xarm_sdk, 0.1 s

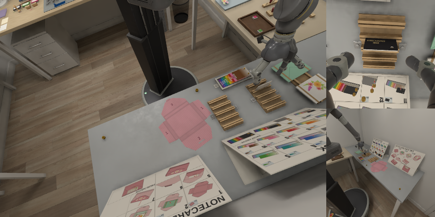R 645 -19 909, 23 -14 -96, 56 83 1, 86, tips 0 -56 176, 30 124 157, 0 53 178, -30 125 157. Base. Camera 562 -574 1516, -35 26 -90, 81 57 -16
arm.set_servo_cartesian([644.8, -19.1, 908.8, 179.5, 15.7, 146.0])
arm.set_gripper_position(481)
arm.move_thumb(0.0, -56.3, 175.8)
arm.move_index(30.3, 124.4, 157.0)
arm.move_middle(0.0, 53.2, 178.1)
arm.move_ring(-30.3, 124.8, 156.8)
base.move(0.0, 0.0, 0.0)

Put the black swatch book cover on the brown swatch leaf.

arm.set_servo_cartesian([645.3, -19.2, 903.8, 179.4, 18.4, 146.4])
arm.set_gripper_position(482)
arm.move_thumb(0.0, -56.0, 175.8)
arm.move_index(30.3, 124.5, 156.9)
arm.move_middle(0.0, 53.9, 178.1)
arm.move_ring(-30.3, 124.8, 156.9)
base.move(0.2, 0.0, 0.0)
